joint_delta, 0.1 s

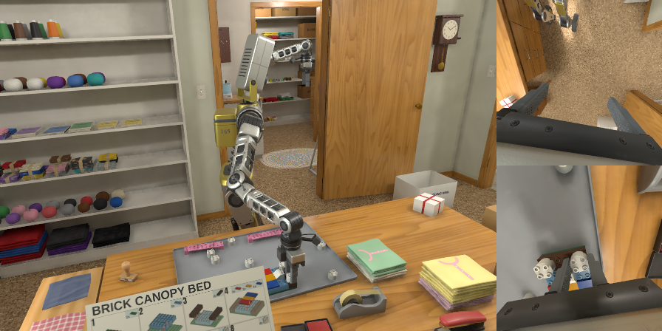R joints -21 52 44 58 -129 85 -70, 166 -699 50, 0 0 -100, 31 -95 0, 31. L joints -14 138 35 80 136 -106 19, 385 338 567, 0 0 -100, 0 100 0, 110. Torso joints 468. Base. Camera 48 -1600 795, -1 94 -35, 100 -1 -4

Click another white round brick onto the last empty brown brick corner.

R498500502503501502503492 L500500500499500499500500 B500500500
